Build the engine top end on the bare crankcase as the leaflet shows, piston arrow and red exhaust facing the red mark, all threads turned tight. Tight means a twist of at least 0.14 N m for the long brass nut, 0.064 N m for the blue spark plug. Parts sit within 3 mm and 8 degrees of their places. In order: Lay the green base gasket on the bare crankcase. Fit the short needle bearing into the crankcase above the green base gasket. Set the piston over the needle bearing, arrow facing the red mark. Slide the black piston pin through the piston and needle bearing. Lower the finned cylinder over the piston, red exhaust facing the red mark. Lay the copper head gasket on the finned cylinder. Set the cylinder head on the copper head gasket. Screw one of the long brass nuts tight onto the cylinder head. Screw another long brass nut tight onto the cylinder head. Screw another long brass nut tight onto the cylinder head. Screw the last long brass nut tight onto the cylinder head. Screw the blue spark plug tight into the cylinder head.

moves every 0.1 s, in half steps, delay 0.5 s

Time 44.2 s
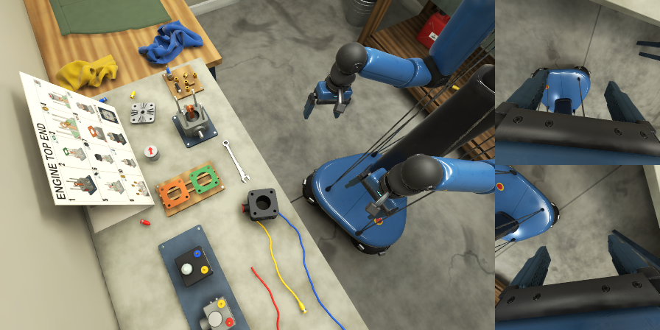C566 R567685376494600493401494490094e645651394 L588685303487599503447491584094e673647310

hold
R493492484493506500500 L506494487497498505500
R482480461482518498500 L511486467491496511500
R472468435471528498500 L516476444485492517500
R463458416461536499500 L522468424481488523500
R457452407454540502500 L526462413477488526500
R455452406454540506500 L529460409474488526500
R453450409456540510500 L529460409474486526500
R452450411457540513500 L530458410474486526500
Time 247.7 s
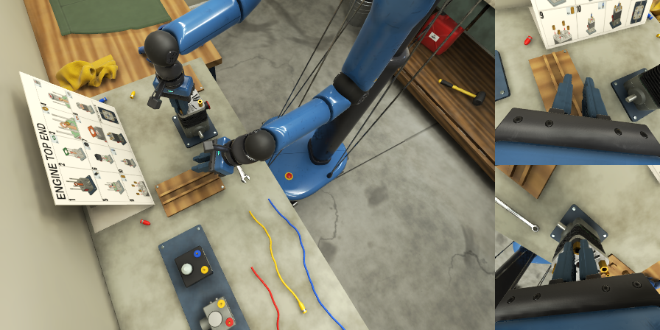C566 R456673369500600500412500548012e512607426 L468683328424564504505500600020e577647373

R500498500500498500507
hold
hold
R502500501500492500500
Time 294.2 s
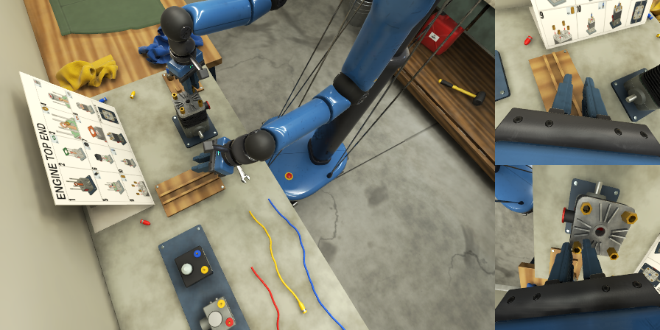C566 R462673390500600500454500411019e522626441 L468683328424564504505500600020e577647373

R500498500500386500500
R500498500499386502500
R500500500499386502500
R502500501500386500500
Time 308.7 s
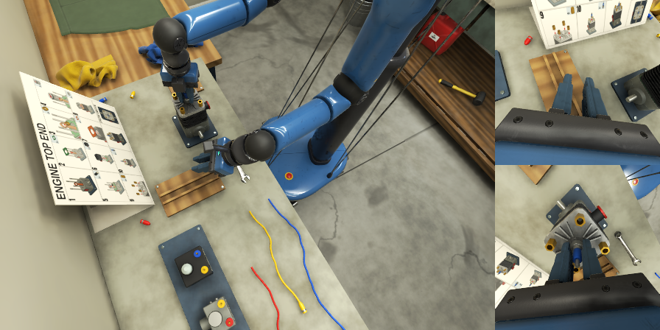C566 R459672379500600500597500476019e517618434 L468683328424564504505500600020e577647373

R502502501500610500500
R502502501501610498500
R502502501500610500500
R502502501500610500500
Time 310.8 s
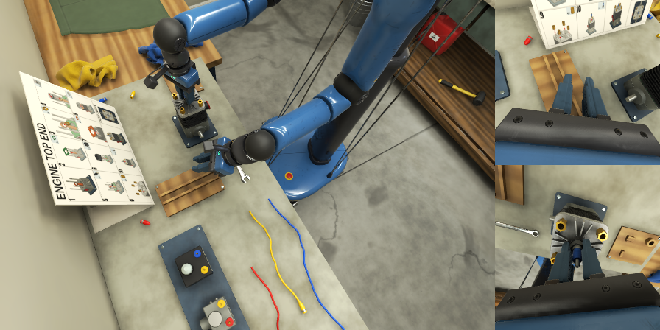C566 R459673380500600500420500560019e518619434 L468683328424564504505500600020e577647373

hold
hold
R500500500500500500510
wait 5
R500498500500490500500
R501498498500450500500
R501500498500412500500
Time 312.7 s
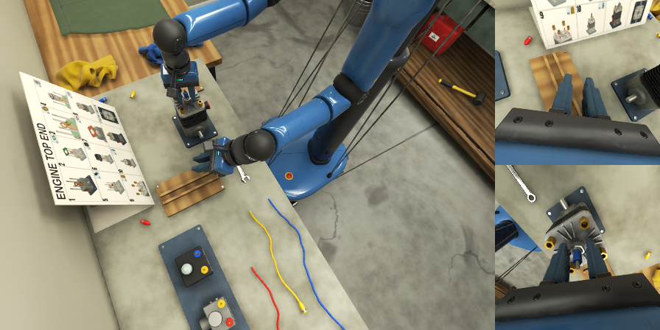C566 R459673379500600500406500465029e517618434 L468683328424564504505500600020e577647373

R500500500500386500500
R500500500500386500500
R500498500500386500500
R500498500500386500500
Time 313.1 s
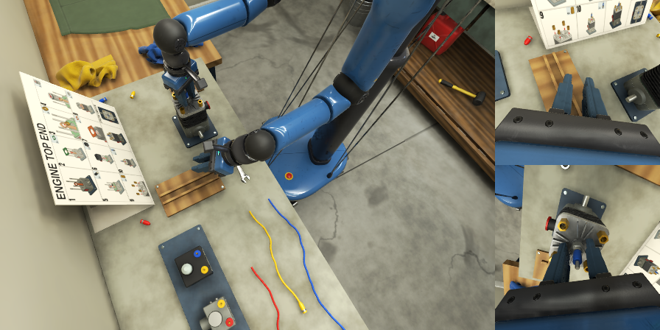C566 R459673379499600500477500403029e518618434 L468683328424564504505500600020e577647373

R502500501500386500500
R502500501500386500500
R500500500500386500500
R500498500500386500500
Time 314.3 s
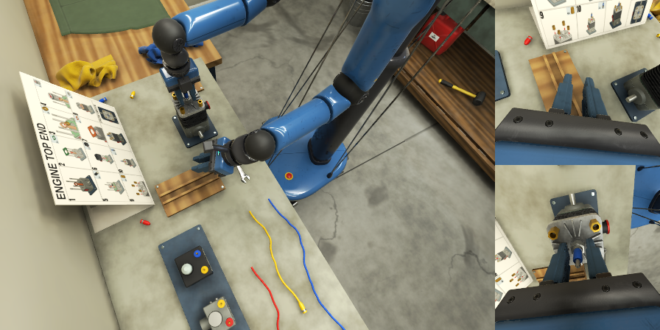C566 R459673379500600500576500565029e517618434 L468683328424564504505500600020e577647373

hold
hold
R500500500500500500483
hold
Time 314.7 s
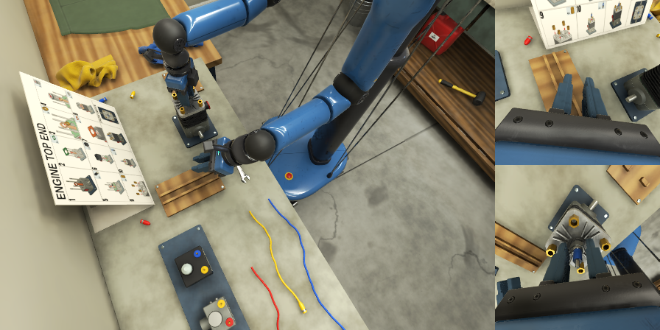C566 R459673379500600500511500599029e517618434 L468683328424564504505500600020e577647373

hold
hold
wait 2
R500500500500522500492
R500500500500568500500
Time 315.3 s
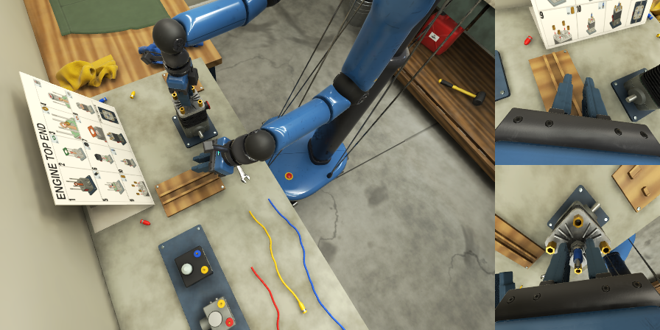C566 R459673379500600500511500599019e517618434 L468683328424564504505500600020e577647373

R500500500500602500500
R500500500500612500500
R500500500500614500500
R500500500500614500500
R500500500500614500500
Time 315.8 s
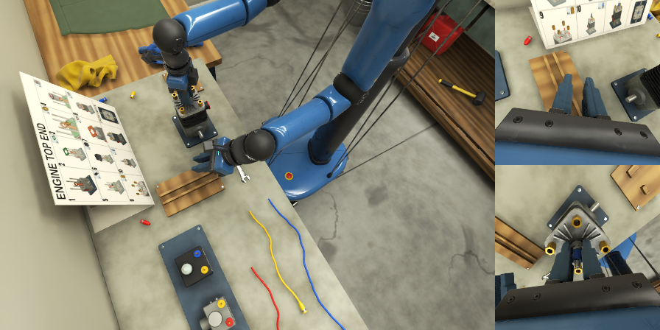C566 R459673379500600500525500597019e517618434 L468683328424564504505500600020e577647373

R500500500500614500500
R500500500500614500500
R500500500500614500500
R502500501500614500500
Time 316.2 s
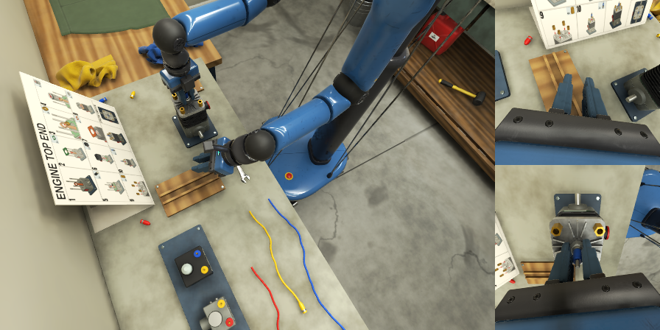C566 R459673379500600500589500545019e517618434 L468683328424564504505500600020e577647373

R502500501500614500500
R502500501501616498500
R503500499501614498500
R503500499500614500500
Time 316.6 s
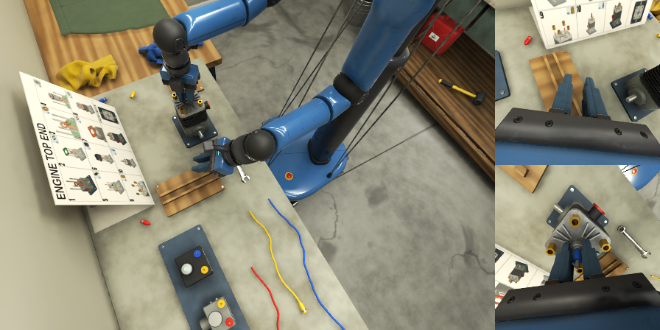C566 R459673379500600500592500461019e517618434 L468683328424564504505500600020e577647373

R503500499500614500500
R503500499500614500500
R503500499500614500500
R503500499500614500500
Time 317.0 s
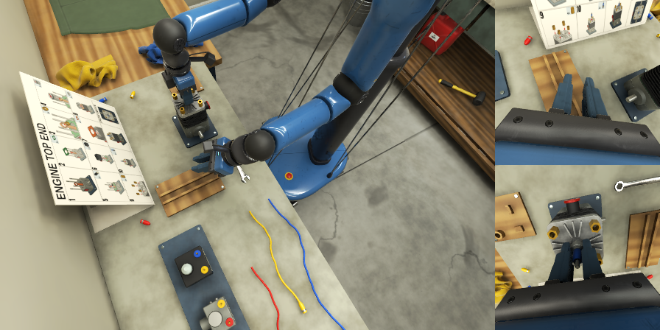C566 R459673379500600500518500402019e517618434 L468683328424564504505500600020e577647373

R501500498500614500500
R501500498500614500500
R501500498500614500500
R501500498500614500500
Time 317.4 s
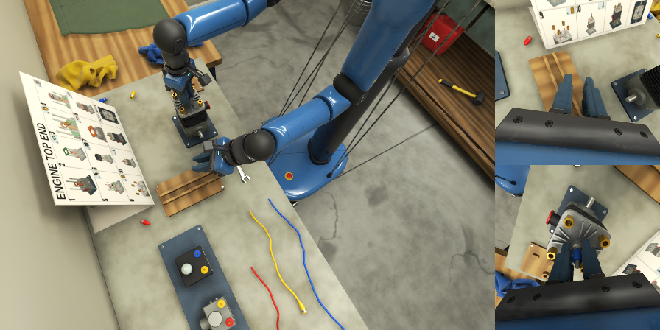C566 R459673380499600500436500423019e518618434 L468683328424564504505500600020e577647373

R501500498500614500500
R501500498500592500500
R501500498500546500500
R501498498498512499500
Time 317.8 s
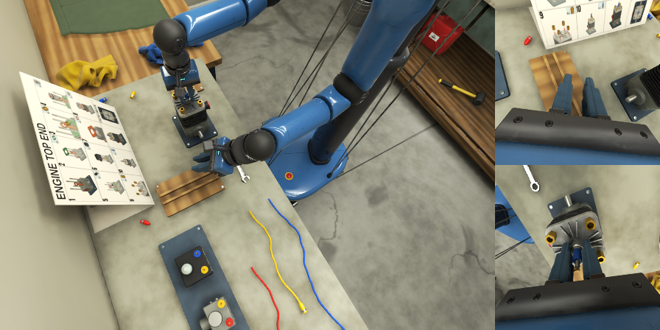C566 R459673380500600501401500488019e517618434 L468683328424564504505500600020e577647373

hold
R501498498500500500500
hold
hold
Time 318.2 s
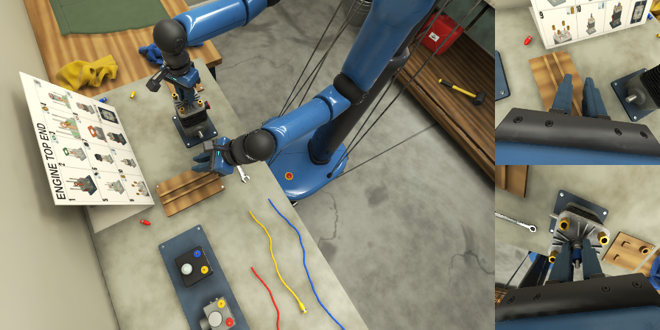C566 R459673380500600501418500558019e517618434 L468683328424564504505500600020e577647373

R501498498500500500510
hold
hold
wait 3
R499500502500476500500
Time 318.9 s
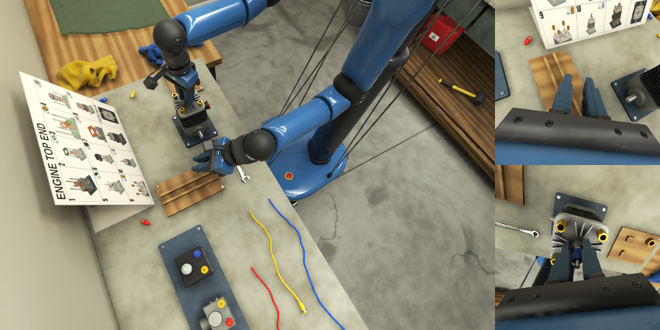C566 R459673380500600500420500560019e517618434 L468683328424564504505500600020e577647373

R499500502500432500500
R500500500500400500500
R500500500500388500500
R500500500500386500500
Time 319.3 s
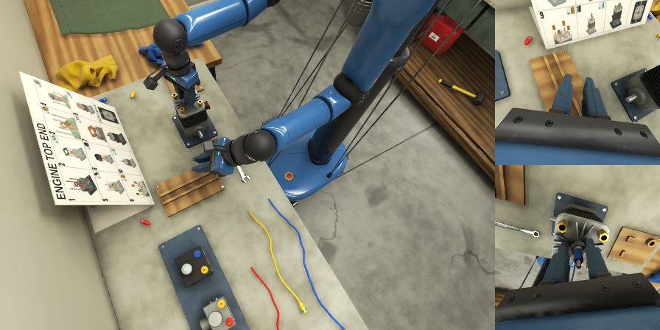C566 R459673379500600500420500560029e517618434 L468683328424564504505500600020e577647373

R502500501500384500500
R502500501500386500500
R500500500500386500500
R500498500500386500500
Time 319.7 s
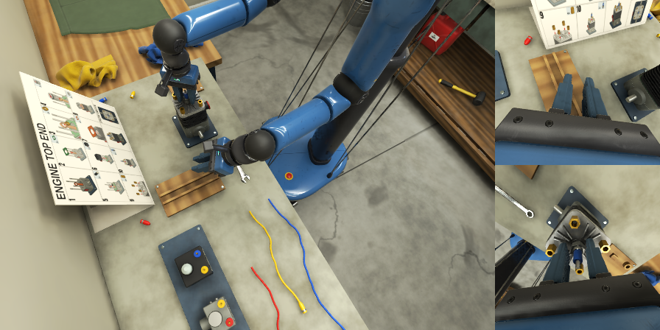C566 R459673379500600500401500486029e517618434 L468683328424564504505500600020e577647373

R500498500500386500500
R500500500500386500500
R500500500500386500500
R500500500500386500500
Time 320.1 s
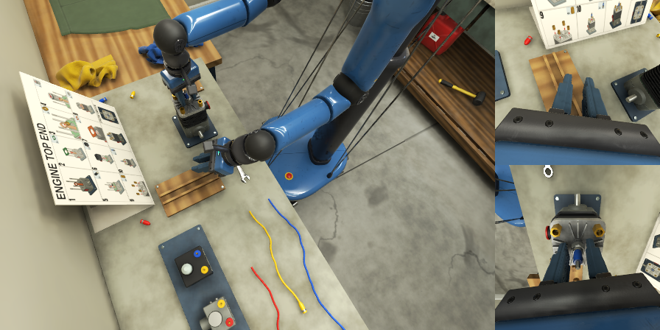C566 R459673379499600500438500421029e518618434 L468683328424564504505500600020e577647373

R500498500500386500500
R500498500500386500500
R500498500500386500500
R500500500500386500500
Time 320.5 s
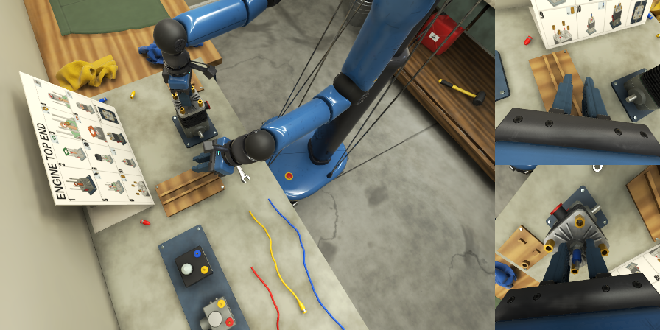C566 R459673379499600500531500405029e518619434 L468683328424564504505500600020e577647373

R502500501500386500500
R502500501500386500500
R500500500500386500500
R500498500500386500500
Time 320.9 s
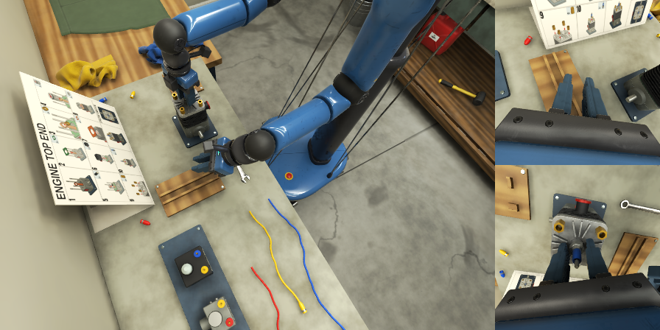C566 R459673379500600500588500452029e518618434 L468683328424564504505500600020e577647373

R500498500500386500500
R500500500500386500500
R502500501500386500500
R502500501500406500500
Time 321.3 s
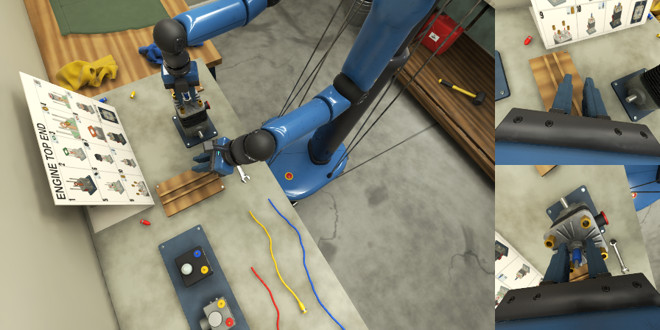C566 R459673379500600500593500537029e517618434 L468683328424564504505500600020e577647373

R500500500500454500500
R500500500499488502500
hold
hold
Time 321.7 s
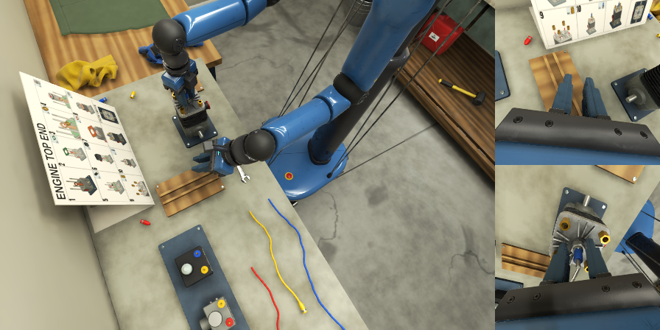C566 R459673379500600500531500595029e517618434 L468683328424564504505500600020e577647373

R500498500500500500483
hold
hold
hold
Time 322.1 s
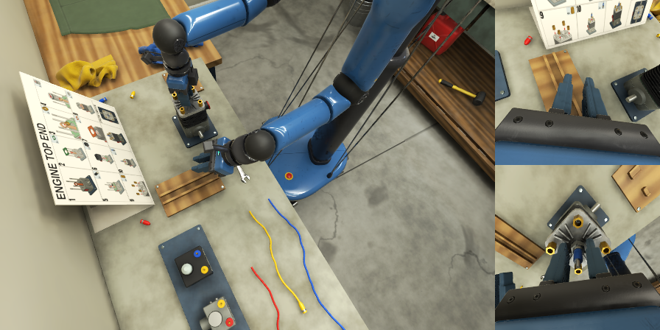C566 R459673379500600500511500599029e518618434 L468683328424564504505500600020e577647373

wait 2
R500500500500522500500
R500500500500568500492
R500500500500602500500
R500500500500612500500
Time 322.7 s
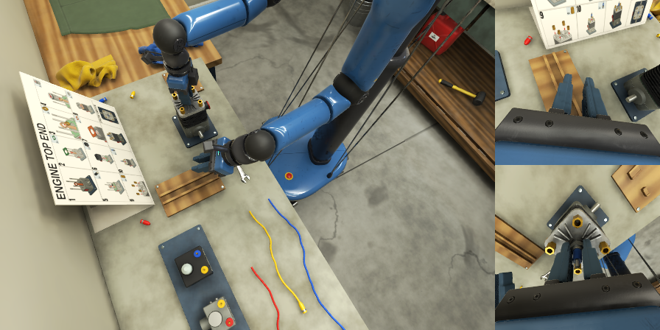C566 R459673379500600500511500599019e518618434 L468683328424564504505500600020e577647373

R500500500500614500500
R500500500500614500500
R500500500500614500500
R500500500500614500500
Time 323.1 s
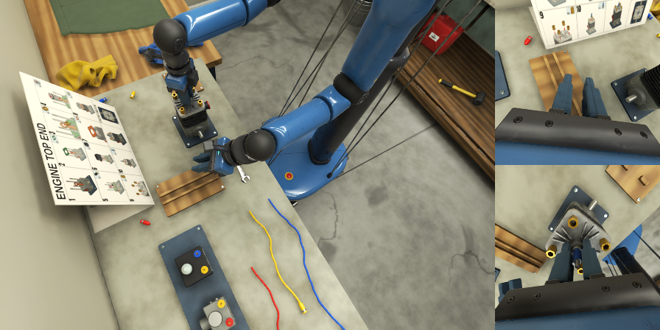C566 R459673379500600500544500590019e517618434 L468683328424564504505500600020e577647373

R500500500500614500500
R500500500500614500500
R502500501500616500500
R502500501500614500500
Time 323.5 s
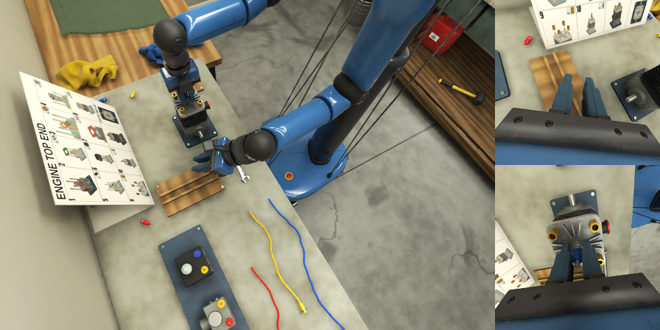C566 R459673379500600500597500525019e517618434 L468683328424564504505500600020e577647373

R502500501500614500500
R503500499500614500500
R503500499500614500500
R503500499500614500500
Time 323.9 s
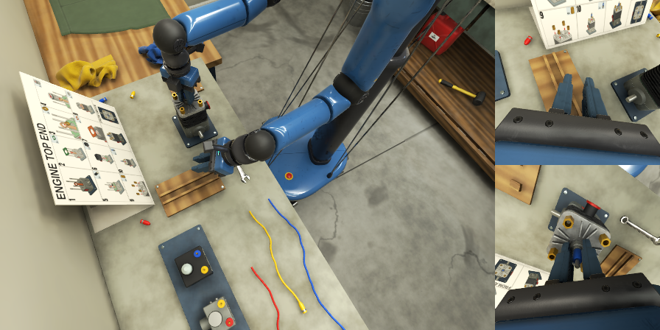C566 R459673379500600500581500442019e518618434 L468683328424564504505500600020e577647373

R503500499500614500500
R503500499500614500500
R503500499500614500500
R501500498500614500500
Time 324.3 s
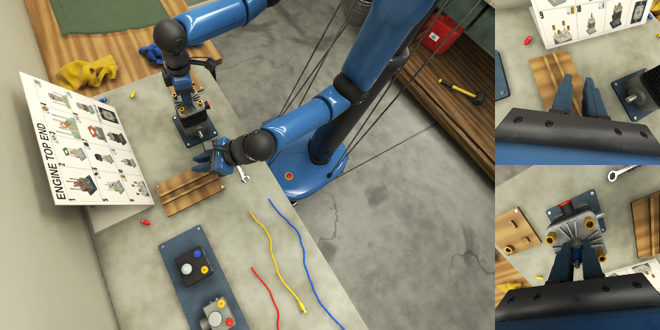C566 R459673379499600500496500400019e518618434 L468683328424564504505500600020e577647373

R501500498500614500500
R501500498500614500500
R501500498500614500500
R501500498500614500500
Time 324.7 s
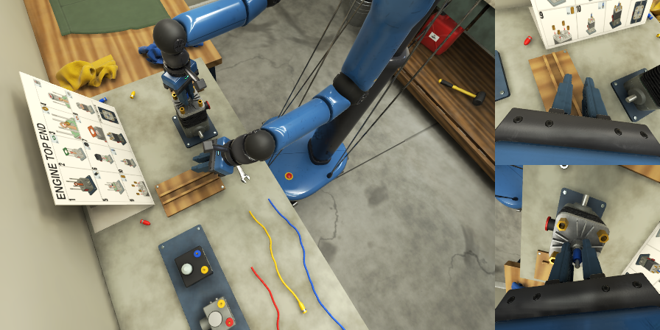C566 R459673380500600500428500430019e518618434 L468683328424564504505500600020e577647373

R501500498500592500500
R501500498500546500500
hold
hold
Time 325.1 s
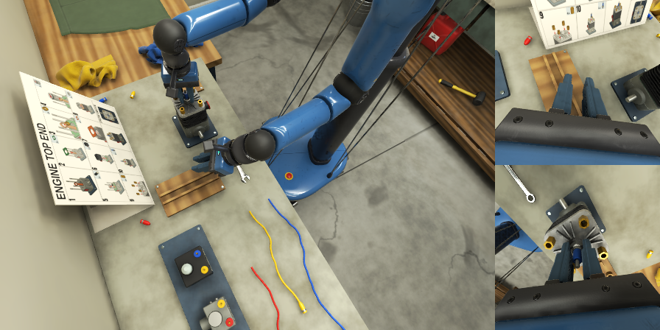C566 R459673380500600500402500521019e517618434 L468683328424564504505500600020e577647373

R501500498500500500510
hold
hold
hold
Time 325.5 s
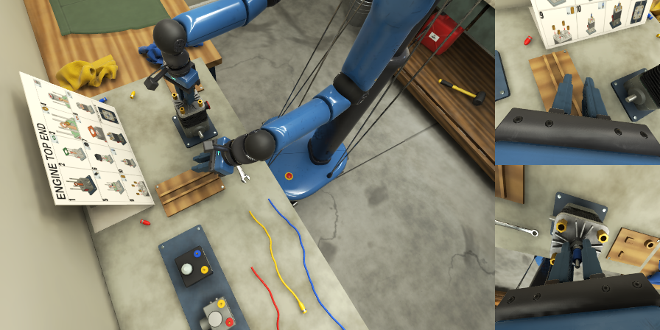C566 R459673380500600500420500559019e517618434 L468683328424564504505500600020e577647373

hold
hold
R499498502500494500500
R499498502500456500500
R500500500498412499500
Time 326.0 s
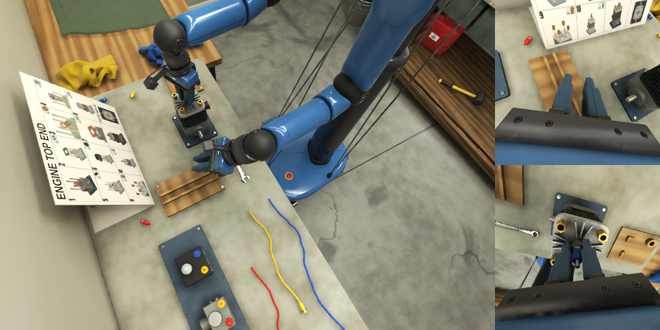C566 R459673379500600500420500560029e518618434 L468683328424564504505500600020e577647373

R500500500500390500500
R500500500500386500500
R502500501500386500500
R500498500500386500500
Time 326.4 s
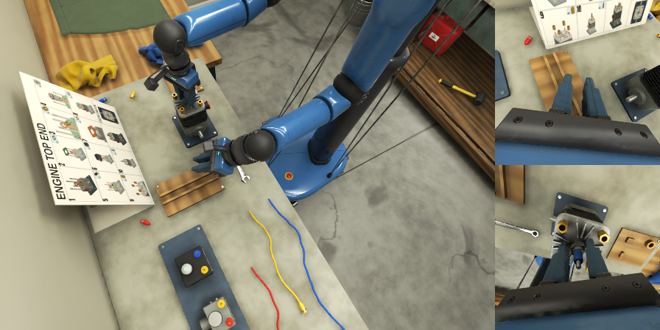C566 R459673379500600500412500548029e517618434 L468683328424564504505500600020e577647373

R500498500500386500500
R500500500500386500500
R502500501500386500500
R502500501500386500500
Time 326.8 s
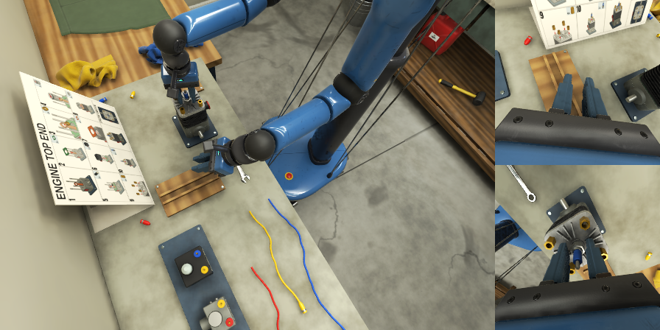C566 R459673379500600500406500465029e517618434 L468683328424564504505500600020e577647373

R500500500500386500500
R500498500500386500500
R500498500500386500500
R500500500500386500500
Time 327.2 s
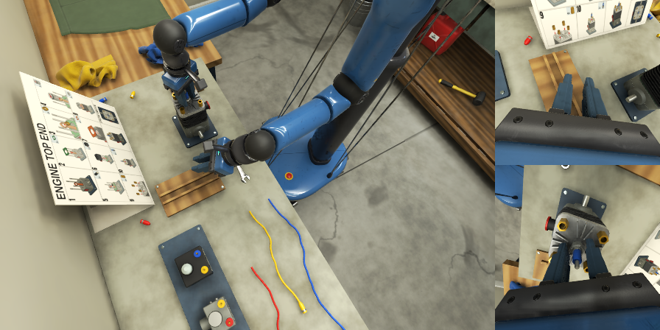C566 R459673379500600500466500406029e518618434 L468683328424564504505500600020e577647373

R500500500500386500500
R500498500500386500500
R500498500500386500500
R500500500500386500500
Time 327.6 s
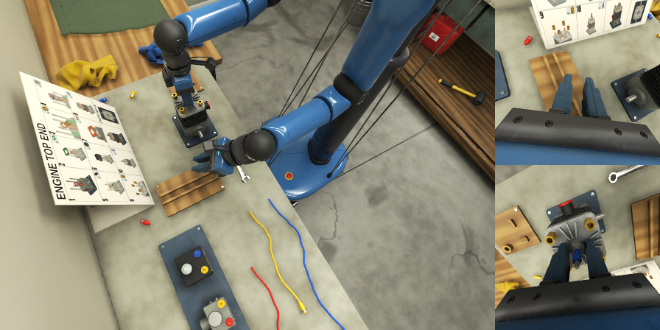C566 R459673379500600500560500420029e518619434 L468683328424564504505500600020e577647373

R500500500500386500500
R502500501500386500500
R502500501500386500500
R500500500500386500500
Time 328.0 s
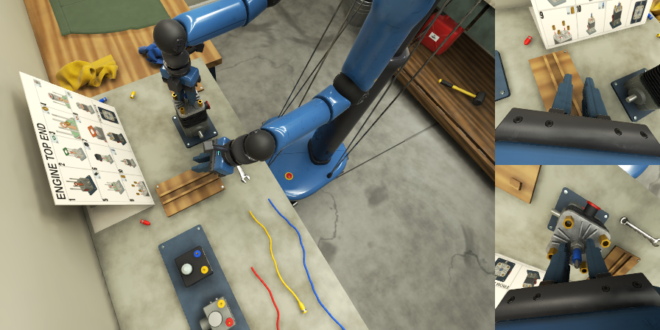C566 R459673379500600500600500494029e518618434 L468683328424564504505500600020e577647373

R500498500500386500500
R500498500500390500500
R500500500500428500500
hold
